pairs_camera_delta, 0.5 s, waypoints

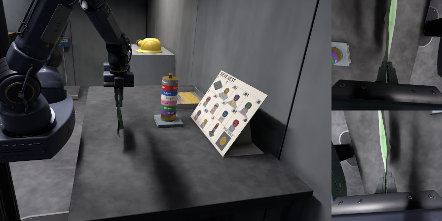R -182 -27 991, -5 93 37, 97 -3 22, 2. L -221 -93 1154, -5 93 37, -97 4 -23, 2. Base. Camera 552, 5 -93 -37

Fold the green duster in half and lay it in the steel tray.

R: position x=+0 y=+0 z=+0 grip=-2 | L: position x=-1 y=-1 z=-1 rotation rx=-0.3 ry=+0.0 rz=-0.1 grip=+1 | base forward=+17 left=+47 turn_left=-0.1
